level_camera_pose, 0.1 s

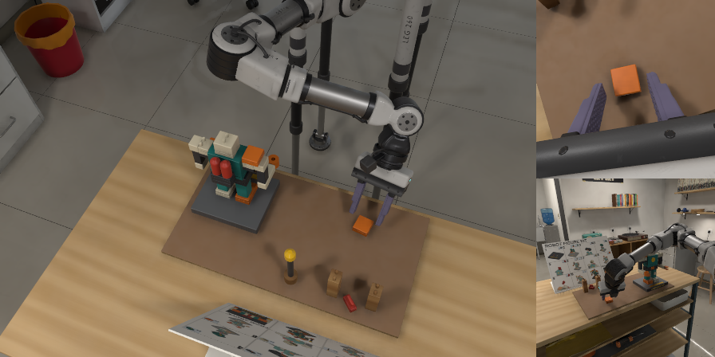R 163 979 573, -29 82 -49, -86 1 52, 50. Base. Camera 1025, -4 82 56, 100 5 0
R541745393471582451414501552050 B500500500

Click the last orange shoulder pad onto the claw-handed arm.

R540746392
